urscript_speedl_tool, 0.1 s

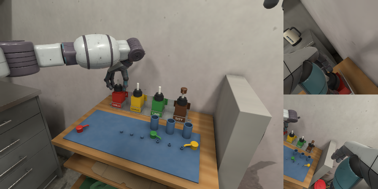R 175 -37 208, 0 100 0, 46 0 89, 119, tips 21 -14 152, 30 130 154, 6 130 155. L -127 350 798, 0 100 0, 90 0 -44, 56, tips 22 -20 153, 30 -97 155, 6 -96 155. Camera 472, 1 44 90, 100 -2 0

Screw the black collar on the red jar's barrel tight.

speedl(in_tool([0.001, 0.001, 0.000, 0.00, 0.00, 0.00]), a=5) # right
rq_move(0) # right
set_thumb([0.000, 0.000, 0.000]) # right
set_index([0.000, 0.000, 0.000]) # right
set_middle([0.000, 0.000, 0.000]) # right
speedl(in_tool([0.000, -0.001, 0.000, 0.00, 0.00, 0.00]), a=5) # left
rq_move(140) # left
set_thumb([-0.001, -0.019, 0.000]) # left
set_index([0.000, 0.018, 0.000]) # left
set_middle([0.000, 0.019, 0.000]) # left
